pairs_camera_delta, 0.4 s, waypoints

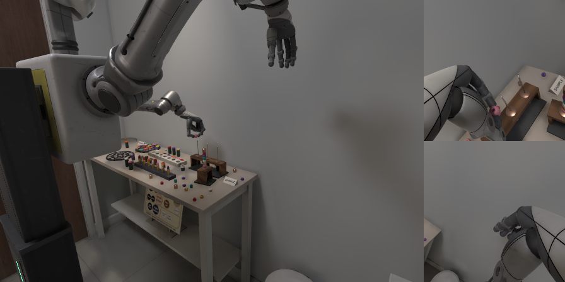R 210 -252 723, 2 96 27, 62 -23 75, 104, tips 9 -10 133, 25 112 135, 7 113 135, -11 113 131. L -84 -21 1183, 9 99 11, -91 13 -38, 5, tips 17 -35 122, 18 -66 123, 7 -48 73, -11 -44 65. Base. Camera 1298, -2 -96 -27

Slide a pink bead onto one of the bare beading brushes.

R: position x=+0 y=+0 z=+0 rotation rx=-0.1 ry=+0.0 rz=-0.1 | L: position x=+4 y=+8 z=+58 rotation rx=-0.1 ry=-1.7 rz=-0.4 grip=-5 thumb thumb_x=+0 thumb_y=-4 thumb_z=-1 index index_x=+1 index_y=+4 index_z=-1 middle middle_x=+0 middle_y=+0 middle_z=-2 ring ring_x=+0 ring_y=-1 ring_z=-2 | base forward=+0 left=+0 turn_left=+0.0
